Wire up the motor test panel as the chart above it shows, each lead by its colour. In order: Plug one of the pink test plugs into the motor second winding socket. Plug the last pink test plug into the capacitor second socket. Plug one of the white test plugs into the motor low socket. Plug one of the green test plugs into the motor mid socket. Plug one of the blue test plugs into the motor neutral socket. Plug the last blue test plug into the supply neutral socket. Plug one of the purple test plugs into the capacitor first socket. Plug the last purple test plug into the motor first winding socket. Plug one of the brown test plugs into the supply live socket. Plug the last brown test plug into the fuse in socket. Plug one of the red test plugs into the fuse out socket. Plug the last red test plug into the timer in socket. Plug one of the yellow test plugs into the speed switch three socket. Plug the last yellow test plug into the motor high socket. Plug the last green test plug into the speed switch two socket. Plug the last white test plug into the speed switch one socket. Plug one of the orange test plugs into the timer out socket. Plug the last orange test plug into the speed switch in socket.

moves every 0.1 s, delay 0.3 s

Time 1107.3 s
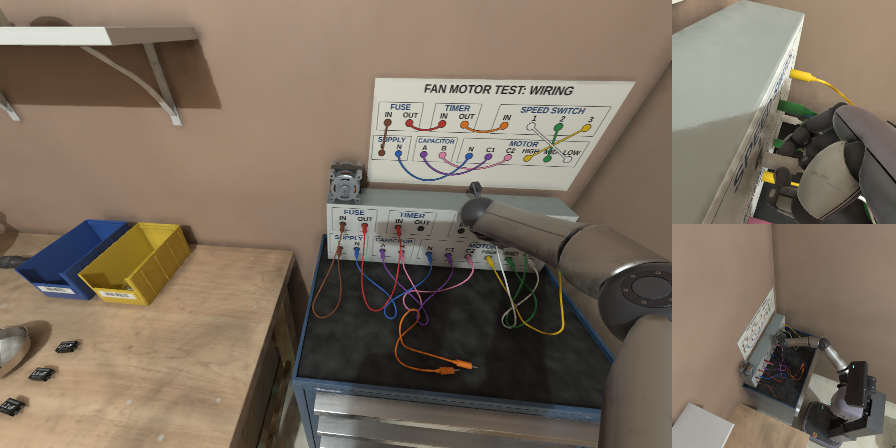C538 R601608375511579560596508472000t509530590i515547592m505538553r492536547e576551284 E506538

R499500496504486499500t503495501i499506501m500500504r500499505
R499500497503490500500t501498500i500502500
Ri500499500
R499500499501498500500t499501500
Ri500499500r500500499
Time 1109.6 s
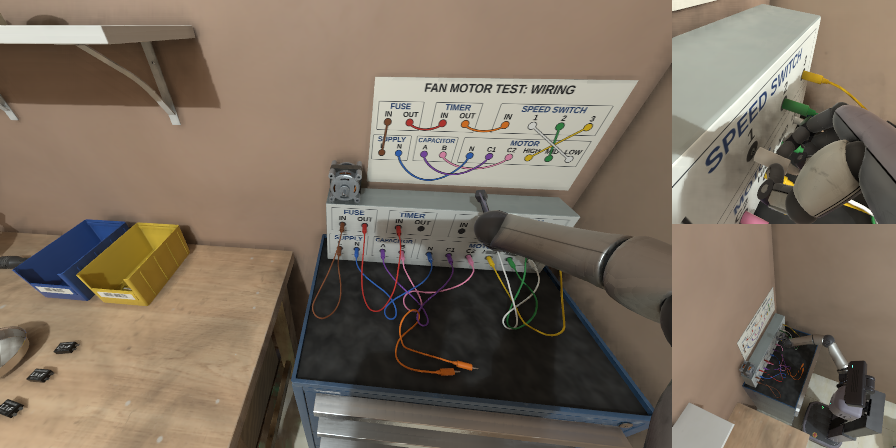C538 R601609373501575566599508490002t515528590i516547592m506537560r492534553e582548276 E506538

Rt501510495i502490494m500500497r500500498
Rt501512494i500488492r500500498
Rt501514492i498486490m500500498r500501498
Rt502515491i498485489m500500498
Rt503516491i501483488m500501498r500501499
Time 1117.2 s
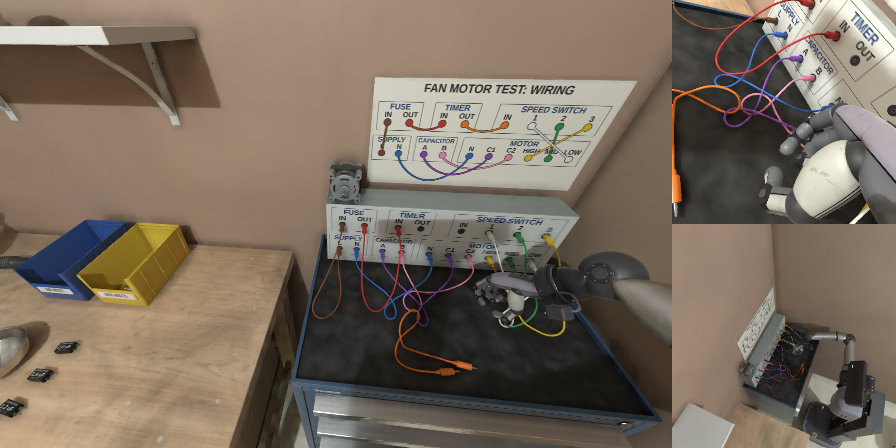C538 R576613324481597485455505589008t515525591i514554592m506536562r491534556e608566238 E506538

R489506493500477493500
R489506494500477493500
R488507494500477494500
R489507494500476495500
R489506494501476496500
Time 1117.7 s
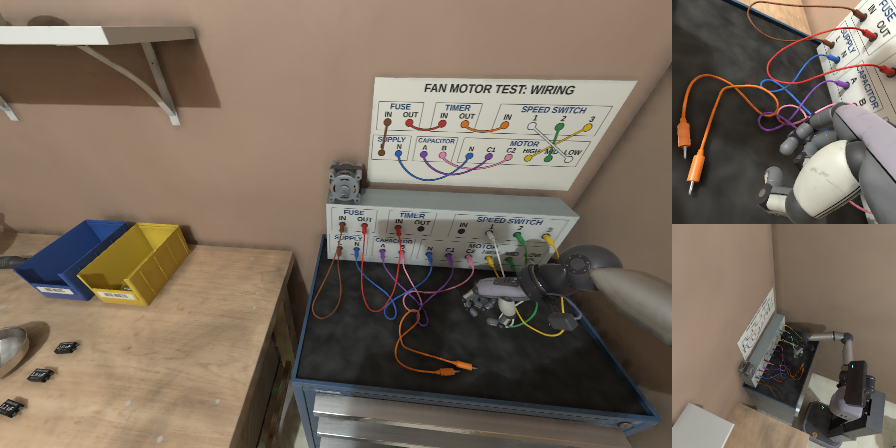C538 R572617321498598480426512566008t515525591i514554592m506536562r491534556e606562245 E506538

R489506494501476497500
R489506494500476497500
R489506494500476498500
R489505494499476498500
R489505495499476499500
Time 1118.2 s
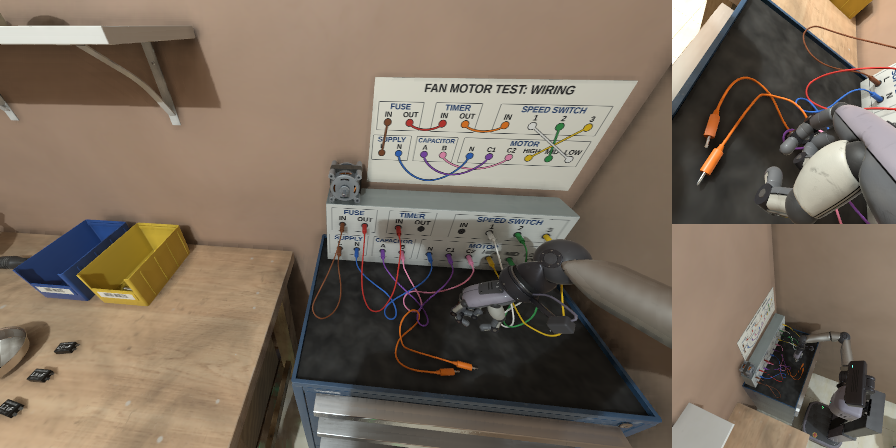C538 R569619319510598482410517540008t515525591i514554592m506536562r491534556e604560249 E506538

R490505495498476499500e494501515
R490505496497476500500
R490505496497476500500
R490505496496476500500
R490505496495476500500
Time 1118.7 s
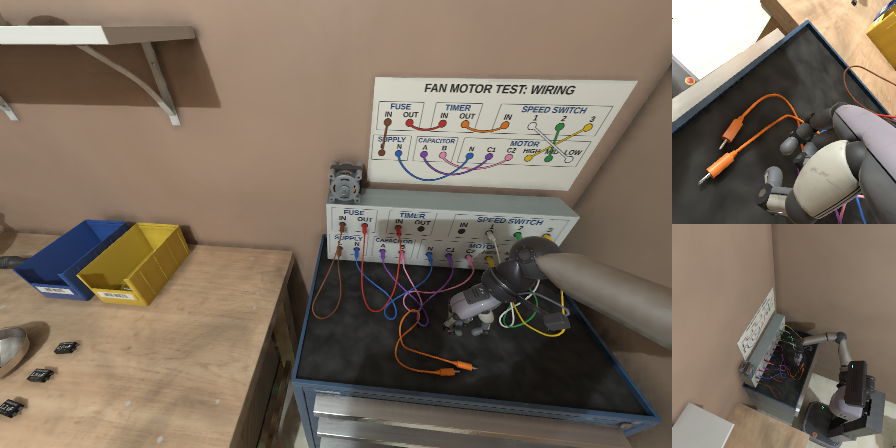C538 R565622317519597487402519503008t515525591i514554592m506536562r491534556e601558257 E506538

R489504497494476500500
R489504497493477500500
R490503498492477500500
R490503498491478499500
R490503498490478499500
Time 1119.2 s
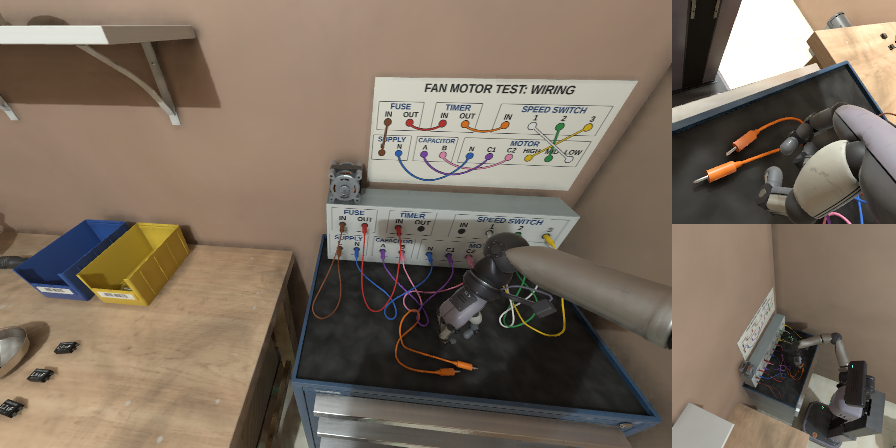C538 R562624315523597488406518471008t515525591i514554592m506536562r491534556e597558264 E506538

R490503499490478498500
R490503499490478497500
R490503499490478496500
R491504498490478496500
R491504498490479495500
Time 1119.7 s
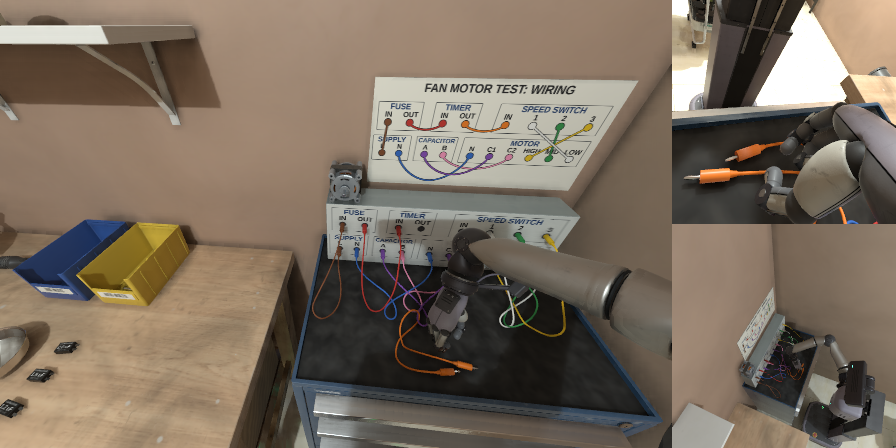C538 R558626315529594483423512438008t515525591i514554592m506536562r491534556e587558277 E506538

R492505498491479494500
R493505498491479494500
R494506497492478493500
R495507496492478493500
R500511495493480493500e479501512
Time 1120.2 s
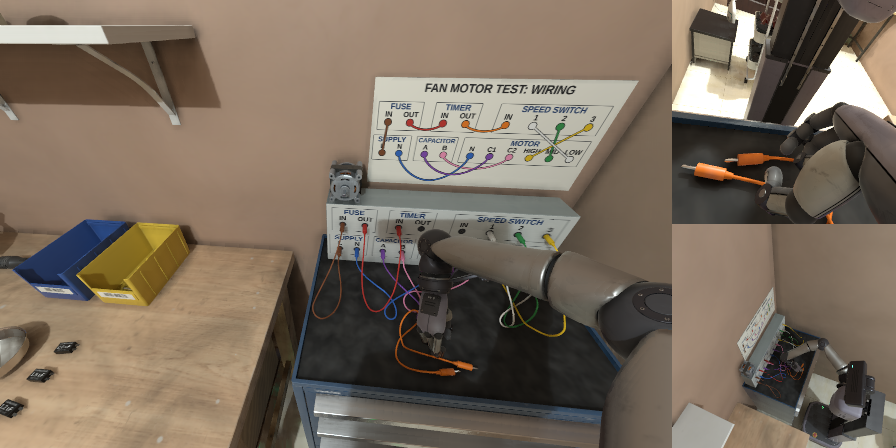C538 R555628314541589481447506416008t515525591i514554592m506536562r491534556e577559285 E506538

R504513495494484494500e483501509
R505510496497489496500
hold
R500501498500498499500
R499499499
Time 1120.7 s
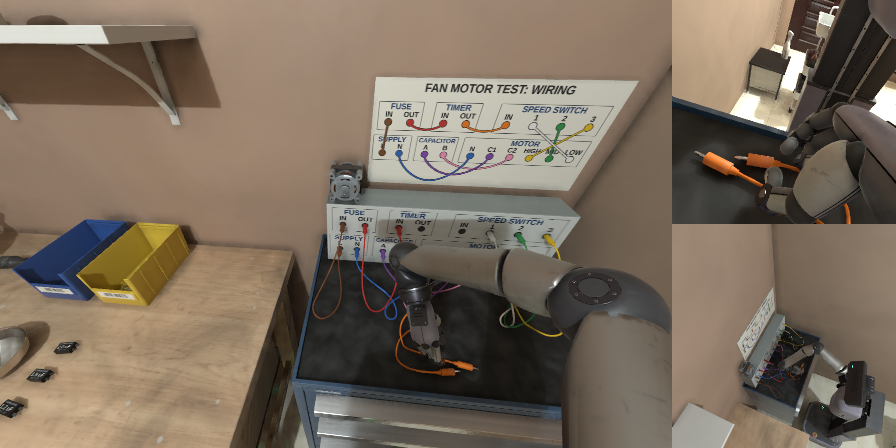C538 R555632313554583485473500404008t515525591i514554592m506536562r491534556e570560290 E506538

hold
hold
R498504493500493500500
R498508486500486500500
R497512481500480500500
R497513481500479500500
